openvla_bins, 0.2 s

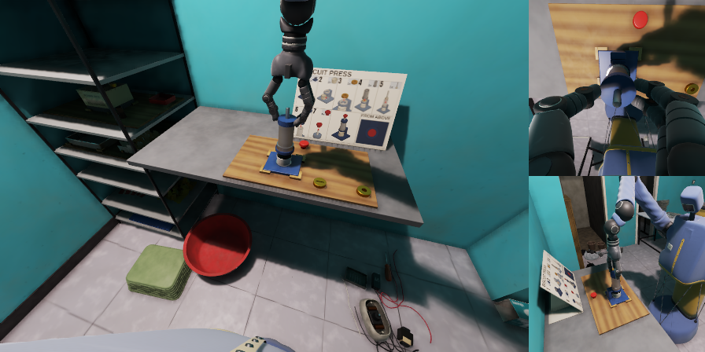R 71 -188 595, -1 74 67, 95 23 -23, 49, tips 0 -36 176, 15 36 177, -15 36 178. Base. Camera 471, 0 -74 -68

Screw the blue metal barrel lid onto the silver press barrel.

128 128 129 129 186 180 56 128 128 128 128 128 128 128 128 128 128 128 128
